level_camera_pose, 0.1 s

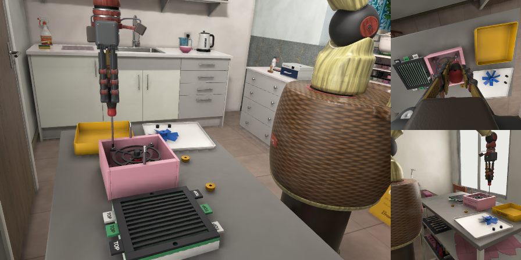R -212 198 715, 0 100 -1, -21 1 98, 29. Camera 434, 3 37 93, 100 -7 0
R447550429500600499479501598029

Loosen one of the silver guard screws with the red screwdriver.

R447550429500600500432501574021
